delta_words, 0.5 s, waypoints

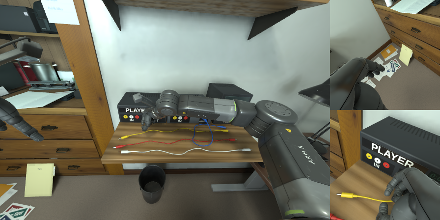R -88 348 410, -38 92 -11, -21 3 98, 5, tips 18 32 106, 18 62 108, 7 43 74, -10 41 66, -22 39 60. L -343 202 197, 3 98 17, 98 0 -18, 96, tips 15 12 123, 21 -106 124, 4 -106 125, -13 -107 122, -28 -104 102. Base. Head -20 22. Camera 406, 3 51 86, 100 -6 0

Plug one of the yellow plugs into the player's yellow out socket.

R left 74 down 37 near 14 tipaway 3 ccw 17 tipright 2 open 1t500500500i500501500m500500500r500500500l500500499 L right 0m500500500 B500500500
